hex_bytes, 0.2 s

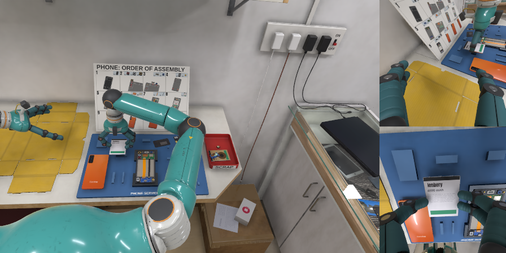R -208 795 761, 1 100 1, 99 -1 11, 52, tips 0 -35 134, 12 34 135, -12 34 135. L -443 694 758, 66 50 57, 56 18 -81, 126, tips 0 75 145, 12 -74 147, -12 -74 147. Base. Camera 849, 7 65 75, 99 -11 0

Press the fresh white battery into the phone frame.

69F9CB7E3800800800B5D800800800800800800800800800800800800800800800000800800800800800800800800800800800800
